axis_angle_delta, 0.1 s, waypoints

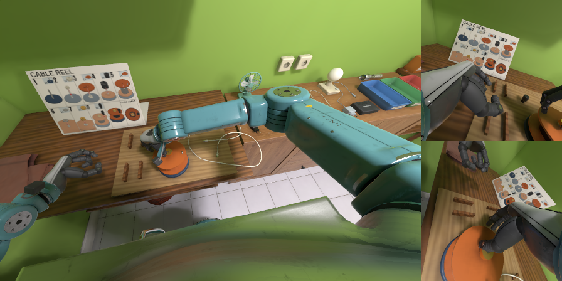R 426 131 946, 3 4 -100, 63 77 5, 38, tips 17 18 125, 24 70 126, 6 71 126. L 410 316 975, 42 -73 -54, -87 -50 0, 17, tips 17 -24 106, 17 -70 108, 6 -44 74. Base. Camera 117 -14 1415, 55 -11 -82, -20 -98 0

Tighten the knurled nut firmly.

right position: 1.3 -1.1 0.0; rotation: -0.01 0.00 1.00 19.7; gripper: 3.5; thumb: -0.3 0.4 0.0; index: 0.0 0.0 0.0; middle: 0.0 0.0 0.0
left position: 0.1 -0.1 0.0; gripper: 1.8; thumb: 0.0 0.0 0.2; index: 0.0 0.0 0.0; middle: 0.0 0.0 -0.1
base: 0.0 0.0 0.0
